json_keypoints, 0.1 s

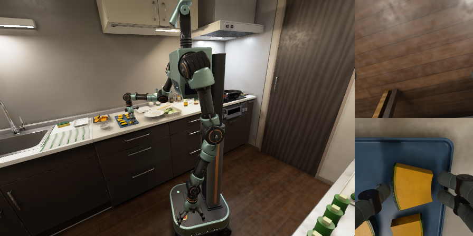R 489 -459 876, 0 0 -100, -39 92 0, 52, tips 0 -35 145, 12 34 146, -12 34 146. L 139 315 504, 10 9 -99, -99 4 -9, 126, tips 0 75 145, 12 -74 147, -12 -74 147. Base. Camera 269 856 1359, -15 -92 -36, -98 19 -6
{"right": {"points": [489.6, -459.4, 995.8, 503.3, -492.3, 875.7, 475.4, -426.1, 875.9], "thumb": [0.0, -34.8, 145.2], "index": [11.5, 34.0, 146.4], "middle": [-11.5, 34.4, 146.4]}, "left": {"points": [127.6, 304.0, 622.8, 66.5, 318.0, 497.1, 211.9, 312.7, 510.8], "thumb": [0.0, 75.1, 145.5], "index": [11.5, -74.1, 146.5], "middle": [-11.5, -74.1, 146.5]}, "base": [0.0, 0.0, 0.000]}

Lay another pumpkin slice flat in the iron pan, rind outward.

{"right": {"points": [489.3, -459.1, 992.0, 503.4, -492.4, 872.0, 475.3, -425.7, 872.0], "thumb": [0.0, -35.1, 145.2], "index": [11.5, 33.7, 146.4], "middle": [-11.5, 34.7, 146.4]}, "left": {"points": [127.6, 304.1, 622.8, 66.5, 317.9, 497.1, 211.9, 312.7, 510.8]}, "base": [-0.1, -0.2, 0.000]}
